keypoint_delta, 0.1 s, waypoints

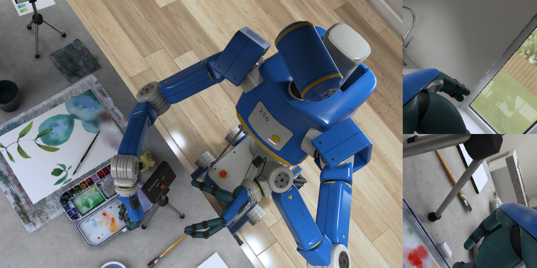R -30 1546 348, -34 91 -26, 61 0 -79, 12, tips 15 27 124, 15 66 125, 6 44 75. L 137 1116 294, -98 16 12, 12 1 99, 96, tips 15 12 123, 21 -106 124, 4 -106 125. Base. Camera 2393, 13 91 40, 99 -14 0

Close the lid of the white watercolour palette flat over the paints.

R513541490482494515488501509t500500500i500500500m500499499 L500500500500500501500500501 B500500500
